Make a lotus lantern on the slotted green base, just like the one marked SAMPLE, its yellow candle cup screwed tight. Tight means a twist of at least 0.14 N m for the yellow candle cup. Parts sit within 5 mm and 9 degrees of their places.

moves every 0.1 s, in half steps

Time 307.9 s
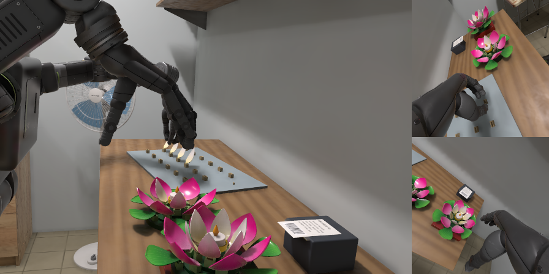C511 R481529388500600500597500526096t515488623i521606624m504606625r487607622l472604602e408529346 L476566556491599510439487578020t515471624i524436625m507436625r490460566l479461560e400514609

L535498590500416500500
L537500592502416500500e481484505
L539500595502416500500
L540502599502416500500
L543508605502416500500
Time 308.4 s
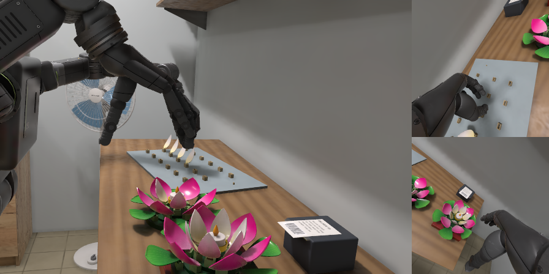C511 R481529388500600500597500526096t515488623i521606624m504606625r487607622l472604602e408529346 L486566580486599501402486515020t515471624i524436625m507436625r490460566l479461560e395512610

L544516612502416500500
L538536600502424502500e528500488
L529550581502438502500e532504486
L515544547502462500500
L503532519502482500500
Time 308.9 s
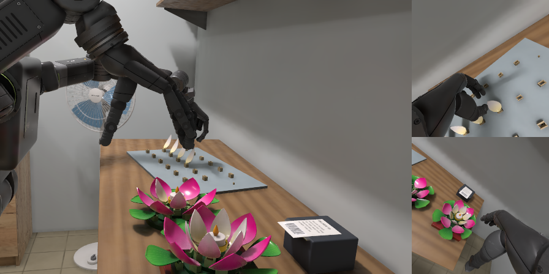C511 R481529388500600500597500526096t515488623i521606624m504606625r487607622l472604602e408529346 L495575602487599493411485457020t515471624i524436625m507436625r490460566l479461560e402513608

L498516500
hold
hold
L500498500
hold
L498504500500498500500
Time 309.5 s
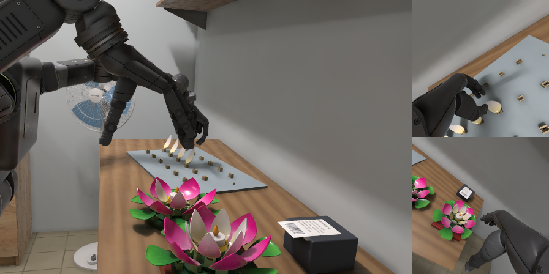C511 R481529388500600500597500526096t515488623i521606624m504606625r487607622l472604602e408529346 L495577602487599494412485455020t515471624i524436625m507436625r490460566l479461560e402514608

L496516497500498498500
L494530497
L494536499
L496536499
L496530499
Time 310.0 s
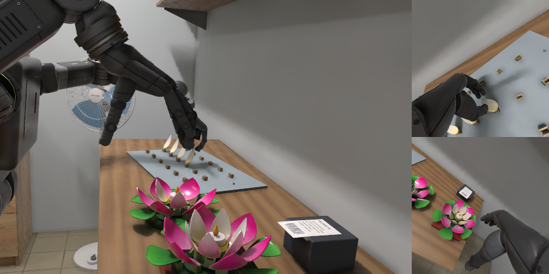C511 R481529388500600500597500526096t515488623i521606624m504606625r487607622l472604602e408529346 L494584602488599494412486455020t515471624i524436625m507436625r490460566l479461560e402517608

L496522499
L498512500
L500506500
hold
hold
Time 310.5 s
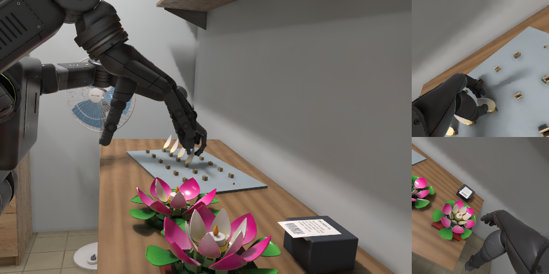C511 R481529388500600500597500526096t515488623i521606624m504606625r487607622l472604602e408529346 L494588601488599494412486455020t515471624i524436625m507436625r490460566l479461560e402518608

Lt500497500i500503500m500503500
Lt500495500i500505500m500506500
Lt500495500i500505500
Lt500495500i500506500m500506500
Lt500495500i500506500m500506500
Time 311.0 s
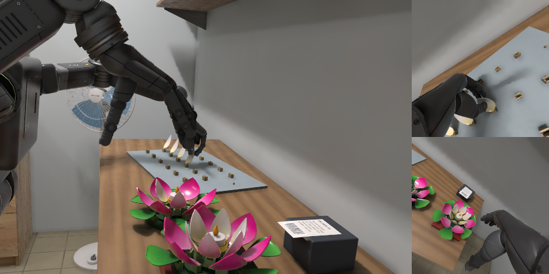C511 R481529388500600500597500526096t515488623i521606624m504606625r487607622l472604602e408529346 L494588601488599494412486455007t515465624i524442626m507443626r490460566l479461560e402518608

Lt500495500i500506500m500506500
Lt500495500i500506500m500506500
Lt500495500
Lt500497499i499502499m499502499
Lt501492497i498504498m499504497r500500498l500500498
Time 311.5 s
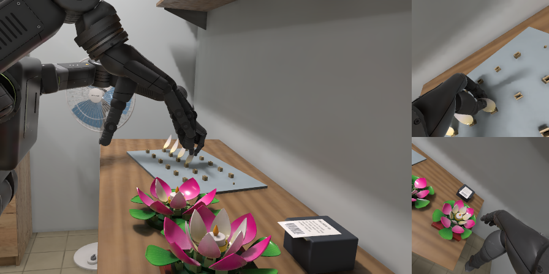C511 R481529388500600500597500526096t515488623i521606624m504606625r487607622l472604602e408529346 L494587601488599494412486455000t515461625i524448626m506448626r490460566l479461560e402518608

Lt501486494i498506497m499507495r500500497
Ll501500497
Lt502485494i499507497m499507496r500500497
L498494502t502486495m499507497r500500497l501499497
L498490502
L500486500r500500497l500500498
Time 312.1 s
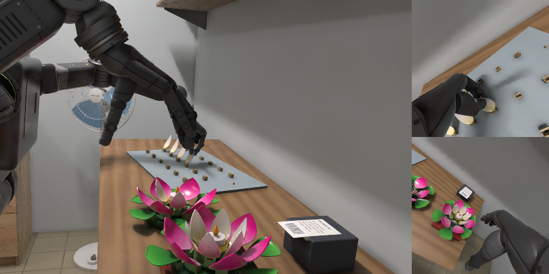C511 R481529388500600500597500526096t515488623i521606624m504606625r487607622l472604602e408529346 L494587602488599494412486455000t515460624i524449625m506448625r490460561l479460555e402518608

L500482500l500500498
L500476500r500499497l500500498
L498474500
L498482500l500499498
hold
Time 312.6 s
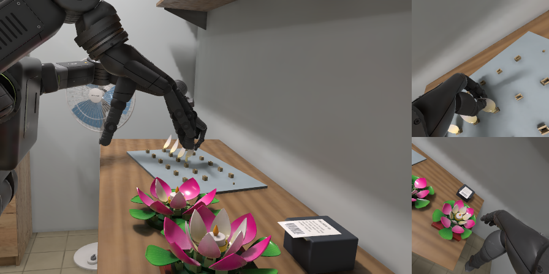C511 R481529388500600500597500526096t515488623i521606624m504606625r487607622l472604602e408529346 L494582601488599494412486455000t515460624i524449625m506449625r490459557l479460552e401516608

Lr499499499
hold
hold
L498484498t501486495r500499499l500499499e502488498
L499468490e505480497
L503452454500498500500
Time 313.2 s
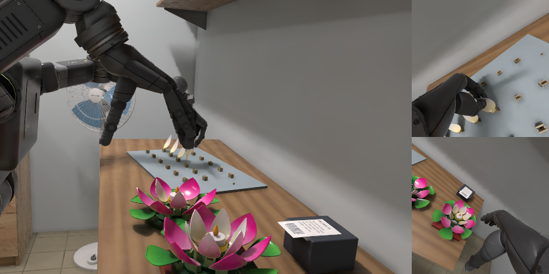C511 R481529388500600500597500526096t515488623i521606624m504606625r487607622l472604602e408529346 L494578600488599493412486454000t515460624i524449625m506449625r490458556l478458551e401514608

L504450414500496500500
L506456386500496500500
L508468372502496500500e547470468
L507478366502494500500e556470460
L507482366500494500500e559472452
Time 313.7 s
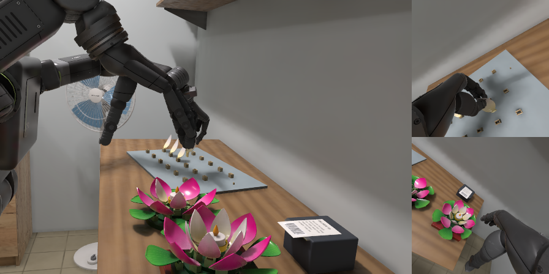C511 R481529388500600500597500526096t515488623i521606624m504606625r487607622l472604602e408528346 L495569568489599494414487450000t515460624i524449625m506449625r490458556l478458550e411507601

L507488366500494500500e564478447
L507488368500494500500e568480437
L508486364500494500500e569480427
L507486366500494500500e568482419
L507486366500494500500e566484410
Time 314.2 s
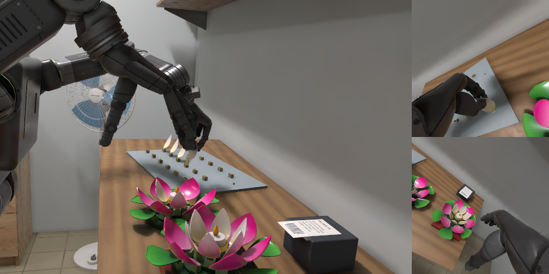C511 R482529388500600500597500526096t515488623i521606624m504606625r487607622l472604602e408529346 L497566533489599494417488445000t515460624i524449625m506449625r490458556l478458550e428502584

L507486366500494498500e563488402
L507494368500494498500e557496397
L507502370500494500500e552502392
L506524378498496500500e546514393
L503542395498496498500
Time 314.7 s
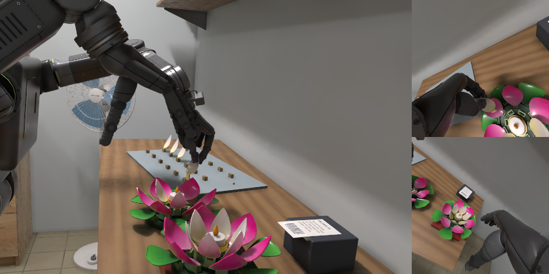C511 R481529387500600500597500526096t515488623i521606624m504606625r487607622l472604602e408528346 L499568499490599494420488441000t515460624i524449625m506449625r490458556l478458550e442501557

L501554439
L499548480
L500536502500500500500
L497522506
L498510502
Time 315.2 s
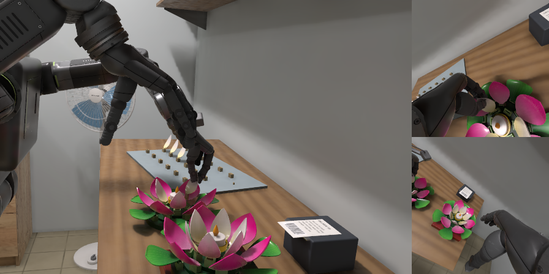C511 R481529388500600500597500526096t515488623i521606624m504606625r487607622l472604602e409529346 L499578494490599494420489441000t515460624i524449625m506449625r490458556l478458550e445508550

hold
hold
hold
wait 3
L498496502
hold
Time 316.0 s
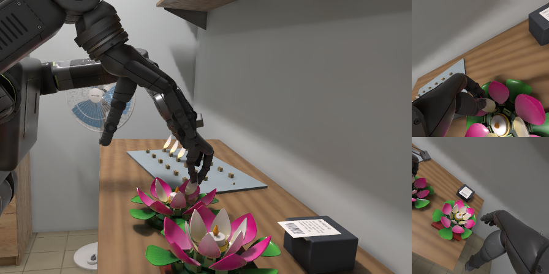C511 R481529388500600500597500526096t515488623i521606624m504606625r487607622l472604602e409529346 L499579494490599494420489441000t515460624i524449625m506449625r490458556l478458550e445508550

hold
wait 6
L500500502
L500504502
L498508502500502498500
L498510502
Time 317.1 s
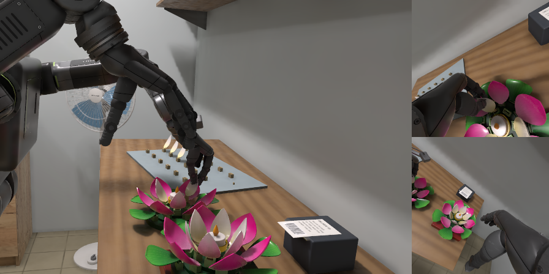C511 R481529388500600500597500526096t515488623i521606624m504606625r487607622l472604602e409529346 L499580494491599494420489441000t515460624i524449625m506449625r490458556l478458550e445509550

L498512502
L498512502
L498510502
L498508502
L498506502
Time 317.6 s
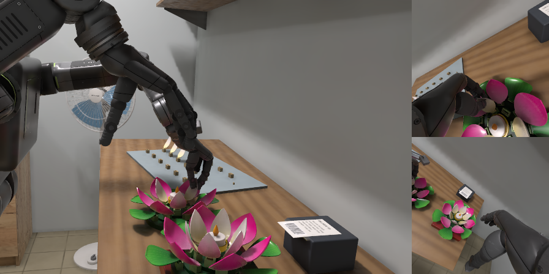C511 R481529388500600500597500526096t515488623i521606624m504606625r487607622l472604602e409529346 L499583494491599494420489441000t515460624i524449625m506449625r490458556l478458550e446511550

L498506502
L498504502
hold
hold
Lt501487496i498505498
Lt500495498i499502499m500503498
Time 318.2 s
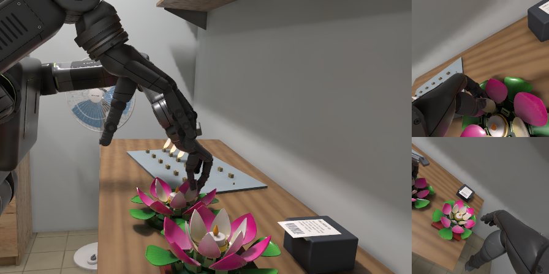C511 R481529388500600500597500526096t515488623i521606624m504606625r487607622l472604602e409529346 L499584494491599494420489441000t515460624i524449625m506449625r490458556l478458550e446511550

Lt500501500i500499500m500499500
hold
Lt500502500i500498500m500498500
Lt500502500i500498500m500498500
Lt500505500i500495500m500495500
Lt500509500i500490500m500489500r500502503l500501501
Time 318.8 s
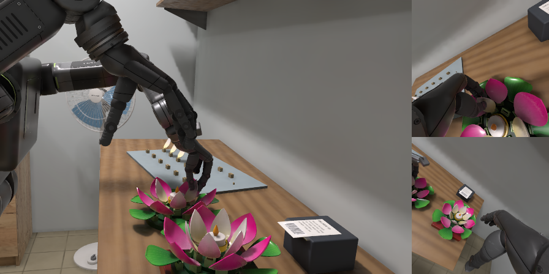C511 R481529388500600500597500526096t515488623i521606624m504606625r487607622l472604602e409529346 L499584494491599494420489441004t515464624i524445625m506445625r490458556l478458550e446511550

Lt500507500r500502506l501502505
Lm500494500r500501505l501503505
Lr500500503l501501506
Lr500500502
Lr500500502l500500503
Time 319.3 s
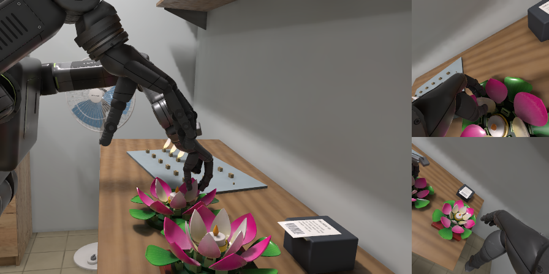C511 R481529388500600500597500526096t515488623i521606624m504606625r487607622l472604602e409529346 L499584494491599494420489441019t515471624i524436625m506436625r490459562l479461557e446511550

L498490502r500500502
L500478502r500500502
L501460504r500500502l500500501e496478499
L503446508r500500502e492464503
L500434540
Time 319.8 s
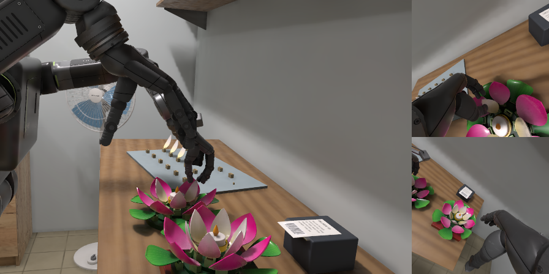C511 R482529388500600500597500526096t515488623i521606624m504606625r487607622l472604602e409528346 L500577495491599494420489441020t515471624i524436625m506436625r490459565l478461559e445507550

L494430582498502502500
L489446620498504502500
L484468637500506502500e448484610
L481486645500506500500e438490610
L482494641500506500500e435498600
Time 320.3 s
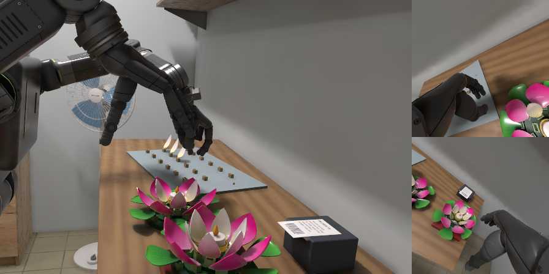C511 R481529388500600500597500526096t515488623i521606624m504606625r487607622l472604602e409529346 L497566524490599494418489444020t515471624i524436625m506436625r490459566l478461559e433501576

L482498641500504502500e430508595
L481498643500504502500e425512588
L481500643500506502500e422514580
L481500643500506500500e421514569
L481498643500506500500
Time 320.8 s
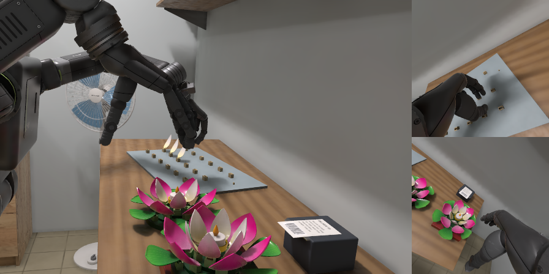C511 R481529388500600500597500526096t515488623i521606624m504606625r487607622l472604602e408528346 L493566560489599494415487449020t515471624i524436625m506436625r490459566l478461559e414504598

L481500645500506500500
L481500643498506500500
L481500645e434518535
L481506643500504502500e448514525
L482510639
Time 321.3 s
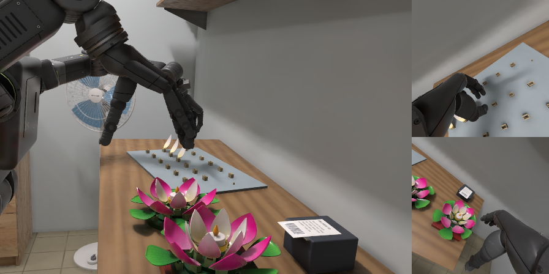C511 R481529388500600500597500526096t515488623i521606624m504606625r487607622l472604602e408529346 L489566598488599493413486453020t515471624i524436625m506436625r490459566l478461559e397509609

L480528624500504500500
L483542607500504500500
L487544565
L492534527
L497518504
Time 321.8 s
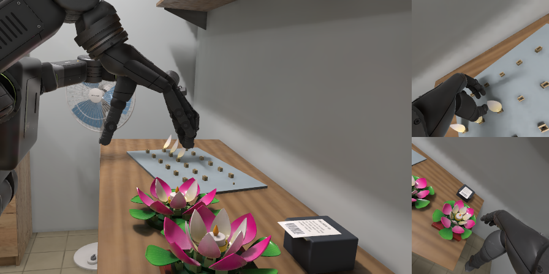C511 R481529388500600500597500526096t515488623i521606624m504606625r487607622l472604602e408529346 L485575620487599493412485455020t515471624i524436625m506436625r490459566l478461559e392516612

hold
hold
hold
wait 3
L500500498
hold
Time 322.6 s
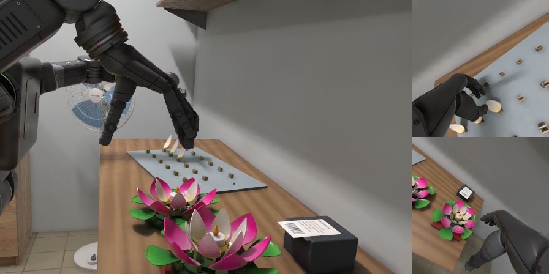C511 R481529388500600500597500526096t515488623i521606624m504606625r487607622l472604602e408529346 L486576620487599493412486455020t515471624i524436625m506436625r490459566l478461559e392516612

hold
hold
L500512500
L498526498500502498500
L496534497e498506502
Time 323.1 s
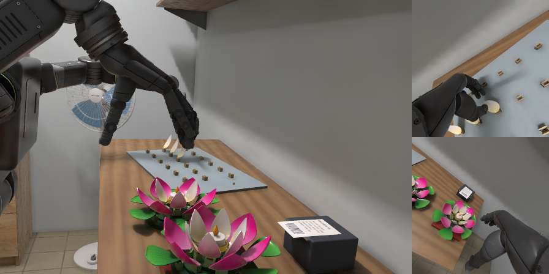C511 R481529388500600500597500526096t515488623i521606624m504606625r487607622l472604602e408529346 L486580619488599494412486455020t515471624i524436625m506436625r490459566l478461559e392517612

L494536499e502502500
L496532499e502508500
L498528500
L498518500
L498508500
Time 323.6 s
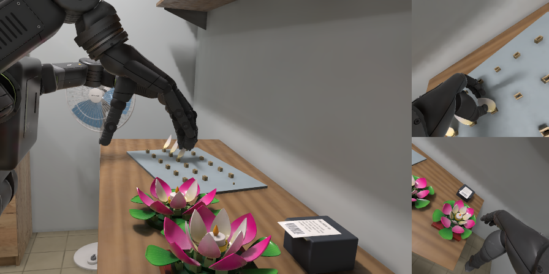C511 R481529388500600500597500526096t515488623i521606624m504606625r487607622l472604602e408529346 L485587619488599493411486456020t515471624i524436625m506436625r490459566l478461559e392519612

hold
hold
Lt500497500i500503500m500503500
Lt500495500i500505500m500505500
Lm500505500
Lt500496500i500505500m500505500
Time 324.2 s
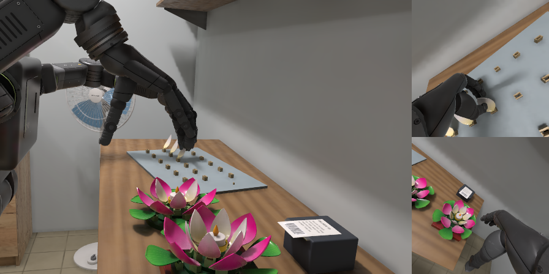C511 R481529388500600500597500526096t515488623i521606624m504606625r487607622l472604602e408529346 L485588619488599493411486455011t515467624i524440625m506440625r490459566l478461559e392519612

Lt500496500i500505500m500505500
Lt500496500i500505500m500505500
Lt500496500i500506500m500505500
Lt500496500i500505500m500505500
Lt500496500
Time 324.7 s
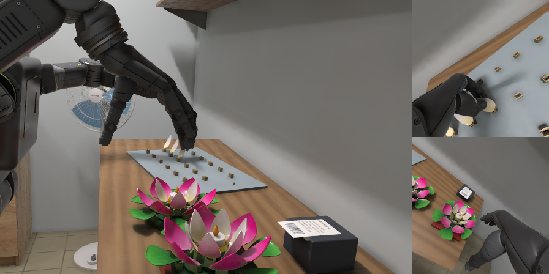C511 R481529388500600500597500526096t515488623i521606624m504606625r487607622l472604602e408529346 L485587619488599493411486455000t515462625i524447626m506447626r490459566l478461559e392519612

L500496500t500498499i499502499m500501499
L500494500t501492497i498504498m500503497r500500499l501500499
L500488500t501487495i498506497m500506496r500500497l501500497
L500482500t502486495
L498476500i498507497m499506497r500500497
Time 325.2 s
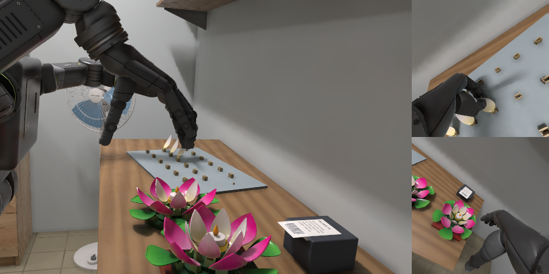C511 R481529388500600500597500526096t515488623i521606624m504606625r487607622l472604602e408529346 L485585619488599493411487455000t515460624i524449625m507448625r490459563l479461557e392518612

L498476500r500500497l501500498
L498484500l501499498
L500492500r500500497l500500498
Ll500500498
Lr500499497l500500498
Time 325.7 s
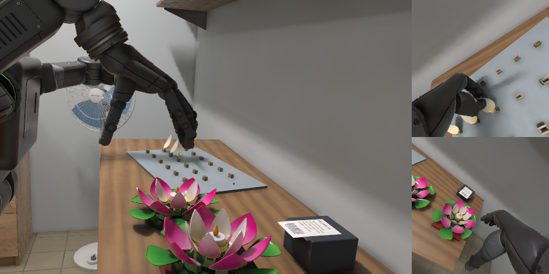C511 R481529388500600500597500526096t515488623i521606624m504606625r487607622l472604602e408529346 L485582619488599493411486455000t515460624i524449625m506448625r490460560l479461554e391517612

hold
L500490500500502500500
L498478498500504500500r499499498l500499499
L498460475500516500500
L497446439500532500500
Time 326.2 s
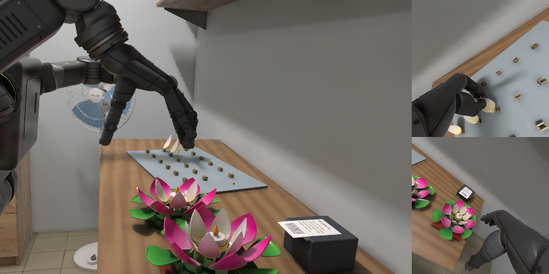C511 R481529388500600500597500526096t515488623i521606624m504606625r487607622l472604602e408529346 L485578617488599494409486460000t515460624i524449625m506448625r490458557l479459552e390516613

L496444402500550500500r500499499l500499499e492478501
L495458380500560500500e500482498
L495474370500568500500e507490497
L493482366498574500500e517496494
L493488366498578500500e530496490
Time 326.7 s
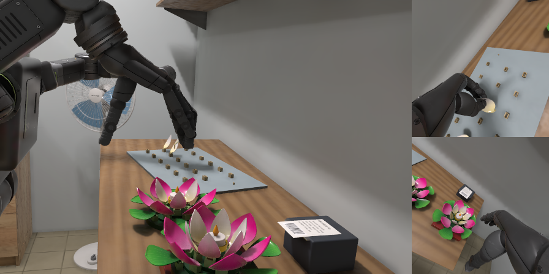C511 R481529388500600500597500526096t515488623i521606624m504606625r487607622l472604602e408529346 L483568588487599502402487512000t515460624i524449625m506448625r490457556l478458551e391513612

L493492368498582502500
L493492366498586502500
L495492370496586501500
L494490372496586499500e567504469
L492492374496584499500e574500460
